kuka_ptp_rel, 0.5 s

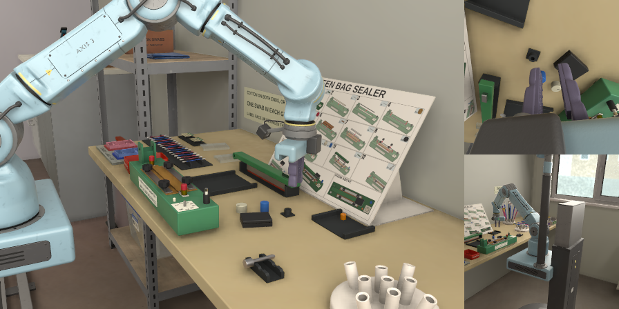R joints 11 48 -18 80 -1 64 6, 623 -222 100, -1 0 -100, -83 -55 1, 19. Torso joints 457. Base. Camera 79 -977 417, 44 85 -28, 89 -46 0

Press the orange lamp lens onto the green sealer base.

PTP_REL {A1 4.60, A2 16.72, A3 3.30, A4 -30.85, A5 -7.36, A6 16.02, A7 -12.02}
